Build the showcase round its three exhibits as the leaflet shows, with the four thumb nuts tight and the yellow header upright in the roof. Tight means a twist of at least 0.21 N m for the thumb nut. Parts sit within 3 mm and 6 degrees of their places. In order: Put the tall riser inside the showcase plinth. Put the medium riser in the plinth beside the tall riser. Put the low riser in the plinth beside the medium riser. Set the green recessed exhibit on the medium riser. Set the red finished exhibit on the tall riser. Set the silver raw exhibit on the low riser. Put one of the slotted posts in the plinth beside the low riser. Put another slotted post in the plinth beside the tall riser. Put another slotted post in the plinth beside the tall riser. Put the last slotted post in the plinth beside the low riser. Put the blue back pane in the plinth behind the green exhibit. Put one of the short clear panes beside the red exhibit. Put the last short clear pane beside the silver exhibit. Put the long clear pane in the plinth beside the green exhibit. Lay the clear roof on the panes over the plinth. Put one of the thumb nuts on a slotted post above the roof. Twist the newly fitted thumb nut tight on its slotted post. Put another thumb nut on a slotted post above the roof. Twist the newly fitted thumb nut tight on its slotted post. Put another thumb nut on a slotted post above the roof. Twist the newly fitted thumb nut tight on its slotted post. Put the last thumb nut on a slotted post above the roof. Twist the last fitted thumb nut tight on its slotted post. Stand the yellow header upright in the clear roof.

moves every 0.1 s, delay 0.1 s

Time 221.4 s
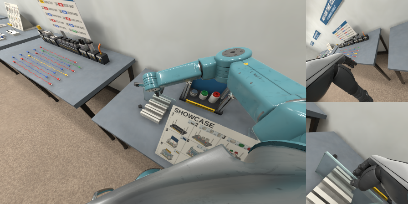C552 R511617357503600505549494587000t515537624i524552626m506553624e566548325 L382543283500600500535500406096t515512623i521394624m504394625e371544210 E480552

hold
hold
R500487500
R499473501e502484501
R495460503e500477502
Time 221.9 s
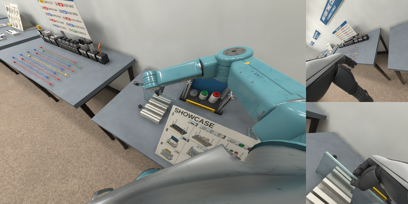C552 R511614357503600506549494587000t515537624i524552626m506553624e566547325 L382543283500600500534500406096t515512623i521394624m504394625e371544210 E480552

R491455505500499500500e496476502
R485463509499493500500
R479473513499487500500
R471479517500482500500
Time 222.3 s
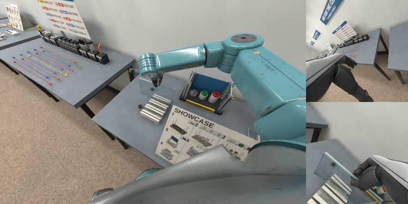C552 R506599360502600505543494590000t515537624i524552626m506553624e566538325 L382544283500600500535500406096t515512623i521394624m504394625e371544210 E480552

R464477521500480500500
R461476523500480500500
R460476523500480501500e478489500
R461476523500480501500e477490499
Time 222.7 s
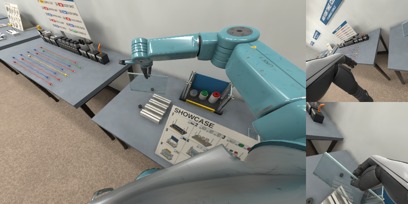C552 R491589368501600505517495598000t515537624i524552626m506553624e559534326 L382544283500600500535500406096t515512623i521394624m504394625e371544210 E480552

R461476523500480500500e477491497
R461476523501479501500e474492497
R461477523501479501500
R463477522501481501500
